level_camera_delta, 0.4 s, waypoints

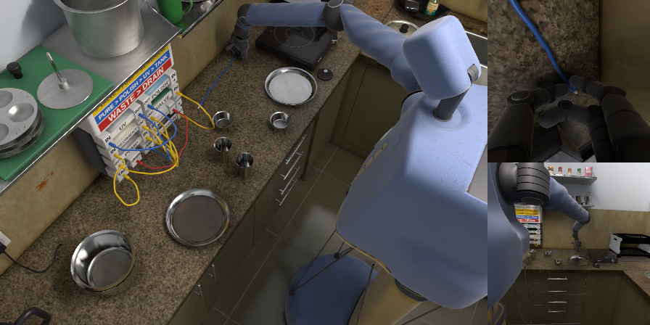R -24 1484 1679, -9 89 45, -56 -42 71, 0, tips 0 -11 169, 15 10 175, -15 -25 119. Base. Camera 1502, 0 83 55, 100 0 0

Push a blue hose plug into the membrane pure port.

R501498499500501498500t500521487i500478489m500499500 B500499500
